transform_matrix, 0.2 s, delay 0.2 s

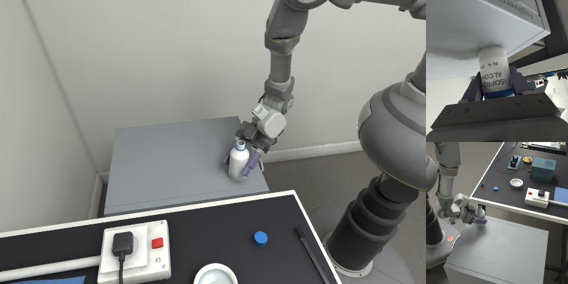R 400 286 -9, 10 81 -57, -99 13 2, 55. Camera 161 749 542, 42 -61 -67, -82 -57 1
matrix: -0.094 -0.991 0.098 0.400 -0.567 0.134 0.813 0.286 -0.818 0.020 -0.574 -0.009; gripper: 0.055

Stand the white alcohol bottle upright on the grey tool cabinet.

matrix: -0.093 -0.991 0.099 0.400 -0.571 0.135 0.810 0.285 -0.816 0.019 -0.578 -0.013; gripper: 0.045
